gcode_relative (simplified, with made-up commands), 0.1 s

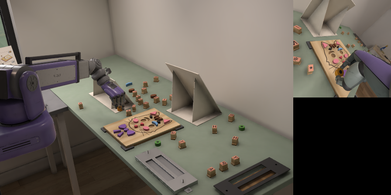R 521 273 92, 1 0 -100, 50 -87 1, 5, tips 15 29 121, 16 66 122, 7 32 70, -8 28 65, -17 31 56. Base. Camera -32 -1277 883, 37 83 -42, 89 -45 -9

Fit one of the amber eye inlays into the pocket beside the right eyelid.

G91 G1 X14.5 Y-21.5 Z-0.8 A-0.5 B0.2 C-2.6 S0.0
